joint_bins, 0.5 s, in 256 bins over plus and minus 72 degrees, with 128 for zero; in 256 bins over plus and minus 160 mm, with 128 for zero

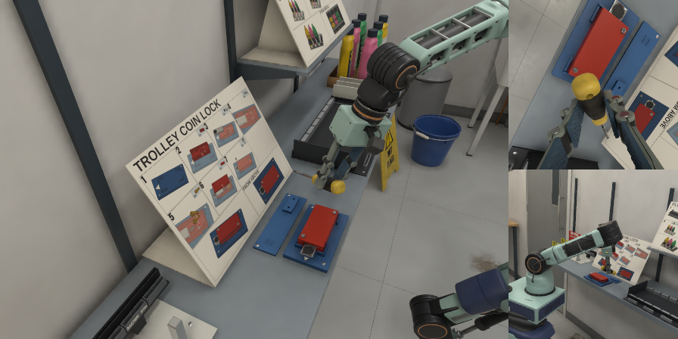R joints 81 61 90 117 105 -65 -79, 502 -154 110, 29 -3 -96, 86 44 25, 32. Torso joints 307. Camera 585 472 615, 11 -78 -61, -99 -12 -3

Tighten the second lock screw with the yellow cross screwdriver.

133 139 141 114 156 120 127 0 127
